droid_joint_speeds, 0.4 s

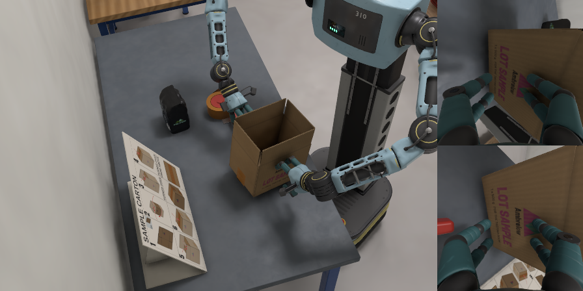R joints 72 68 -115 106 -35 21 86, 412 -163 909, 20 74 -64, 17 61 77, 65, tips 18 -38 131, 19 43 131, -19 43 131, -19 -38 131. L joints 56 35 -80 69 122 -62 87, 474 60 909, -20 -74 -64, -16 -62 77, 54, tips 18 34 130, 19 -36 131, -19 -36 131, -19 32 131. Torso joints 808. Base. Camera 1220 618 2192, -41 -49 -77, -70 71 -7

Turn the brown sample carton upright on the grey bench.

[0.00, 0.00, 0.00, -0.01, 0.01, 0.00, -0.01, 0.46, 0.000, 0.000, 0.000, 0.000, -0.015, 0.000, 0.000, -0.010, 0.001, 0.000, 0.000, 0.000, 0.00, -0.01, 0.01, -0.01, 0.00, -0.01, -0.01, 0.48, 0.000, 0.000, 0.000, 0.000, 0.000, 0.000, 0.000, 0.000, 0.000, 0.000, 0.000, 0.000, 0.000, 0.000, 0.000, 0.000]
